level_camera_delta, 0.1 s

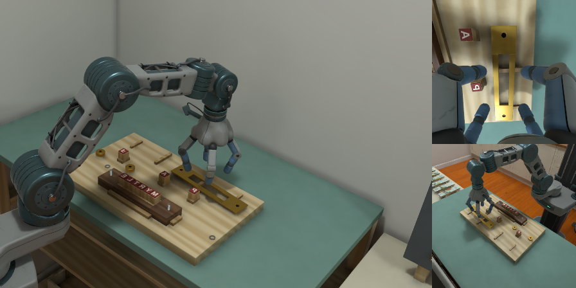R 61 850 1234, -2 100 1, 100 1 6, 85, tips 0 -52 158, 51 0 157, 0 52 157, -52 0 158. Camera 956, 5 53 85, 100 -10 0

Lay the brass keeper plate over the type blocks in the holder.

R517503485499500499497t500502500i499500500m500498500r501500500
